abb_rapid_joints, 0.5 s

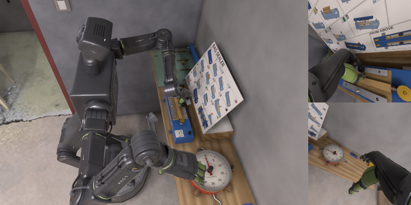R joints -10 99 63 93 97 -105 12, 343 -478 429, 0 0 -100, 100 0 0, 96, tips 15 -12 123, 21 106 124, 4 106 125, -13 107 122, -28 104 102. L joints 99 13 -110 104 66 -96 133, 469 50 80, 1 0 -100, -76 -65 -1, 14, tips 15 -26 125, 15 -67 125, 6 -43 74, -10 -41 66, -21 -39 59. Torso joints 426. Base. Camera 233 -730 1095, 5 62 -79, 100 -5 3
T_ROB_R: MoveAbsJ [-9.9,99.1,63.0,93.5,97.3,-105.2,11.8], vmax, fine, tool0;
T_ROB_R: g_MoveTo 96.0;
T_ROB_R: Set_thumb [15.0,-12.0,123.1];
T_ROB_R: Set_index [21.1,105.6,124.2];
T_ROB_R: Set_middle [4.0,106.3,125.3];
T_ROB_R: Set_ring [-12.5,106.7,121.6];
T_ROB_R: Set_little [-28.1,104.4,102.2];
T_ROB_L: MoveAbsJ [99.0,13.1,-109.8,104.3,65.9,-95.5,132.8], vmax, fine, tool0;
T_ROB_L: g_MoveTo 14.2;
T_ROB_L: Set_thumb [14.7,-26.1,124.5];
T_ROB_L: Set_index [15.4,-67.3,125.3];
T_ROB_L: Set_middle [6.4,-43.2,74.5];
T_ROB_L: Set_ring [-9.7,-40.7,65.7];
T_ROB_L: Set_little [-20.9,-39.2,59.2];
Set_torso [425.8];
Set_base [0.0,0.0,0.0];

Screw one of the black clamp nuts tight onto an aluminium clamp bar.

T_ROB_L: MoveAbsJ [98.9,13.2,-109.9,104.4,65.8,-95.4,132.8], vmax, fine, tool0;
T_ROB_L: g_MoveTo 0.0;
T_ROB_L: Set_thumb [16.8,-49.9,117.8];
T_ROB_L: Set_index [18.2,-44.7,118.8];
T_ROB_L: Set_middle [6.4,-43.2,71.5];
T_ROB_L: Set_ring [-9.7,-40.7,63.7];
T_ROB_L: Set_little [-20.9,-39.2,57.2];
Set_base [-0.1,0.1,0.0];
